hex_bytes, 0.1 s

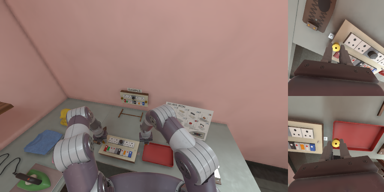R 16 778 357, 1 100 1, 100 -1 9, 25. L -347 827 391, 0 100 -1, 99 0 14, 25. Base. Camera 914, 0 64 77, 100 0 0

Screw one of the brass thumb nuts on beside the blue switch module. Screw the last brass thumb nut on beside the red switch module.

7F66C88387FE8026E4FE2800800800800800800FE2800800800
